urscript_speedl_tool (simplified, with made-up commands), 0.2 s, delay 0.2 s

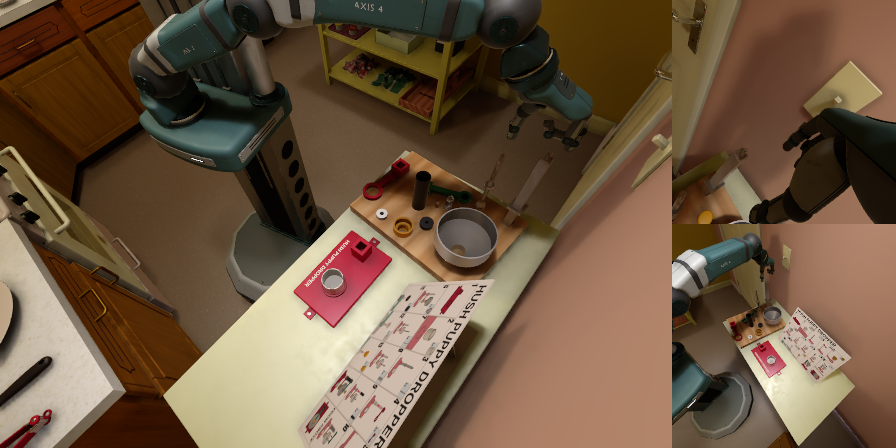R 302 445 418, 3 100 7, 90 0 -43, 50, tips 15 2 124, 15 91 126, 6 43 74. Base. Camera 788, -10 85 52, 99 11 0

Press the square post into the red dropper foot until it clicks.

speedl(in_tool([-0.004, 0.000, -0.001, 0.00, 0.00, 0.00]), a=5)
rq_move(121)
set_thumb([0.000, 0.000, 0.000])
set_index([0.000, 0.000, 0.000])
set_middle([0.000, 0.000, 0.000])
set_base([-0.232, 0.005, -0.24])
